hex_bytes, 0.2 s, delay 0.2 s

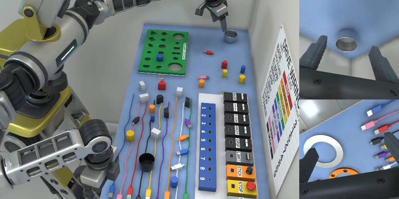R -120 818 522, 0 100 0, 36 0 93, 110. L 300 840 1357, 31 94 17, -39 -4 92, 71. Base. Camera 1800, 0 69 72, 100 0 0

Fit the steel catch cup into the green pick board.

8008008008008008000007AA7FB9477FA78F7865BD800800800
